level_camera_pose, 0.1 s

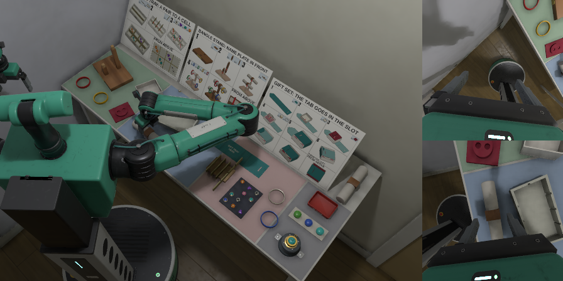R -283 1366 941, -18 97 16, 67 0 74, 66. L -777 1159 980, 0 100 0, 100 0 -2, 110. Base. Camera 1456, -1 85 53, 100 1 0
R429842485482597516567500574066 L306790495500600500600500498110 B500500500

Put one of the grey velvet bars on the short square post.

R429843485
